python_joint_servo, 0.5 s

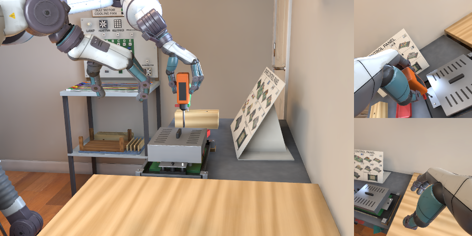R joints 74 82 -54 124 80 -47 53, 616 -291 271, -1 50 -86, 100 1 0, 79, tips 21 8 153, 34 107 154, 9 108 155. L joints 127 50 -117 117 55 -60 81, 701 171 196, -1 -2 -100, -100 -1 1, 36, tips 23 -28 153, 33 -85 155, 9 -84 154. Torso joints 503. Base. Camera 910 -1203 448, -16 95 -25, 99 16 -2
right.servo_j([1.298, 1.423, -0.945, 2.159, 1.400, -0.827, 0.917])
right.gripper.move(0.079)
right.move_thumb(0.021, 0.008, 0.153)
right.move_index(0.034, 0.107, 0.154)
right.move_middle(0.009, 0.108, 0.155)
left.servo_j([2.208, 0.878, -2.048, 2.050, 0.965, -1.050, 1.407])
left.gripper.move(0.036)
left.move_thumb(0.023, -0.028, 0.153)
left.move_index(0.033, -0.085, 0.155)
left.move_middle(0.009, -0.084, 0.154)
torso.move(0.503)
base.move(0.000, 0.000, 0.000)

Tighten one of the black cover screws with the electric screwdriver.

right.servo_j([1.298, 1.423, -0.945, 2.159, 1.399, -0.827, 0.918])
right.gripper.move(0.078)
right.move_thumb(0.021, 0.009, 0.153)
left.servo_j([2.184, 0.874, -2.048, 2.039, 0.943, -1.040, 1.413])
left.gripper.move(0.021)
left.move_thumb(0.025, -0.061, 0.143)
left.move_index(0.032, -0.068, 0.150)
left.move_middle(0.008, -0.069, 0.149)
